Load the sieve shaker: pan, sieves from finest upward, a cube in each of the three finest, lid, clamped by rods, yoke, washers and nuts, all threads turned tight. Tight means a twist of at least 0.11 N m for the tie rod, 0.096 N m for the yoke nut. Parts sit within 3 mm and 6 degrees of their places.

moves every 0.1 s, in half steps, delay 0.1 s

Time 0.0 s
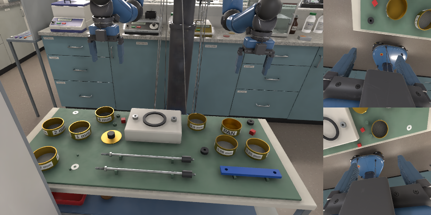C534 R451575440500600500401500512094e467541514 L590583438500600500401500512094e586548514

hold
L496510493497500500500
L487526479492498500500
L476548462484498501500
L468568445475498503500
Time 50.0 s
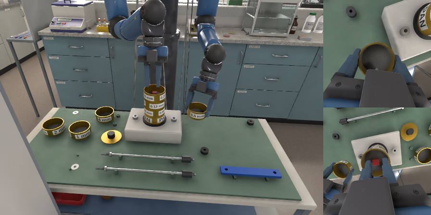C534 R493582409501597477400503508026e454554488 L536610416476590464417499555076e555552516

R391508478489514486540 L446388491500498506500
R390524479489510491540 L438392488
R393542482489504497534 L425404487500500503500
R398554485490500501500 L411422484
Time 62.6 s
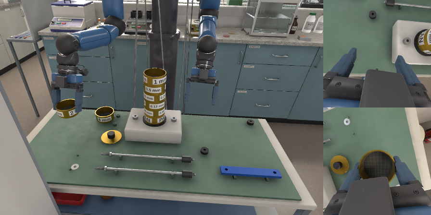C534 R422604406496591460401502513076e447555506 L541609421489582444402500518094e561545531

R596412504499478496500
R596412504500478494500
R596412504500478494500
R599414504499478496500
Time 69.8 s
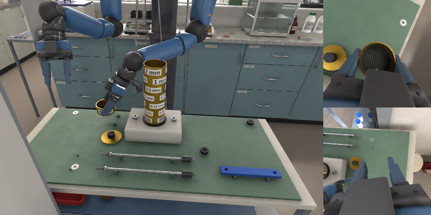C534 R419579399511582444402500480050e445555500 L446614426446583485476501597076e542554481

L541384482496490499500
L540386483496490499500
L538386482496490499500
L540386483497490497500
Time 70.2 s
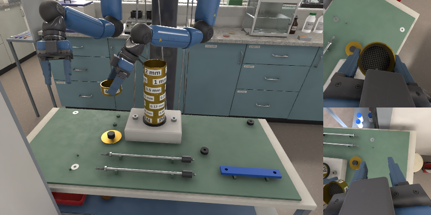C534 R419579399511582444402500480050e445555500 L455589422448583479469505595076e547555484

L541386482496490496500
L547388479496488499500
L555394479497486500500
L571406475500484500500
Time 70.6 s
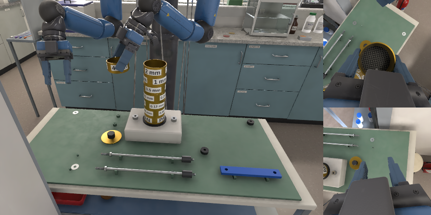C534 R419579399511582444402500480050e445555500 L466565418451583472461508592076e546555482

L584422471501480501500
L598450468506478506500
L605476467507476507500
L588496472506480506500
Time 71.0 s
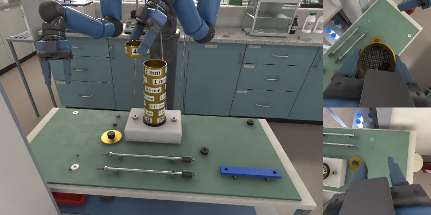C534 R419579399511582444402500480050e445556500 L486553411453582467446503584076e549555482

L562506481506486503500
L533506490
L509502497500498500500
hold
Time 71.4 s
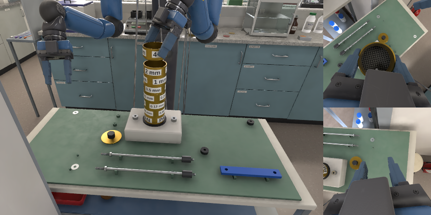C534 R420578399511582444402500480050e445555500 L495554409454582466441500581076e551555484

hold
L501518501
L503534503
L503532503
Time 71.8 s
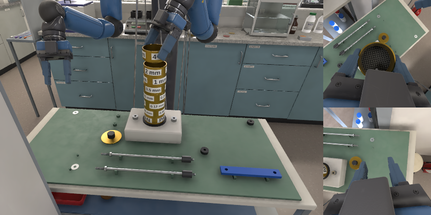C534 R419579399511582444402500480050e445556500 L495558409454582466441500581076e552555487

L501522501
L499512501500498500500
L499504501500498500518
hold
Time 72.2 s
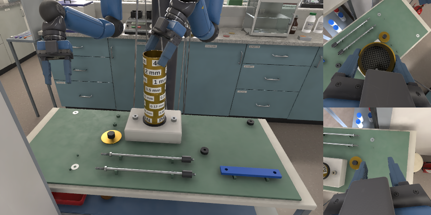C534 R419578399511582444402500480050e445555500 L495561409454582466440500580076e553556489

hold
hold
hold
hold
R503502500 L500496500
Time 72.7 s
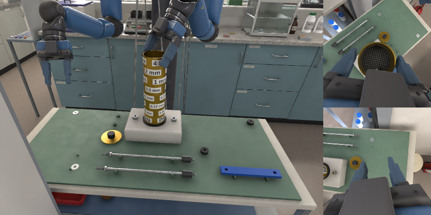C534 R419579399511582444402500480050e445555500 L495561409454582466440500580094e553556489

R518520499 L500478500
R538542496 L500456500
R561566493 L501440499
R578586493 L507434493500502500500
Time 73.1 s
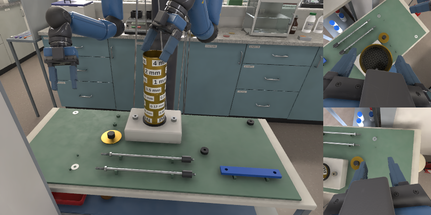C534 R427587398511582444402500480050e447556504 L495553409454582466440500580094e551555484

R588594492 L533446473496506501500
R588594492500500500500 L563468450492510500500
R588596492 L582492436490514496500
R585594492 L588512430492516491500
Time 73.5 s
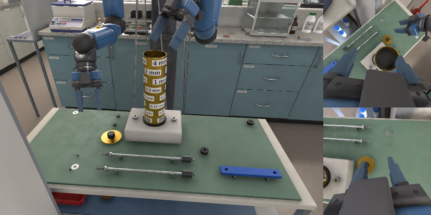C534 R446608396511582444402500480050e447555508 L507545400452581465447505584094e549554475

R567576493 L585536430493518484500
R544556496 L577554433496522476500
R521528499 L568572438499526467500
R506508500 L564582442503528463500
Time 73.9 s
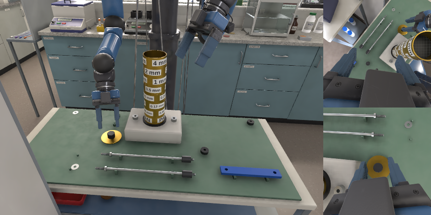C534 R457621395511582444402500480050e446555506 L524557384460587470463515592094e552553467

R500500500 L563588447510528459500
L561590448514530458500
L561588448520534458500
L561582451523534458500
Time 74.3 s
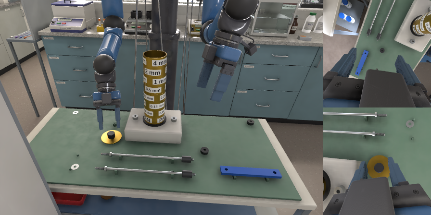C534 R457621395511582444402500480050e446555506 L538576373483598487491511599094e552548454

L548564461520526466500
L533544473514518477500
L516522487507510487500
hold
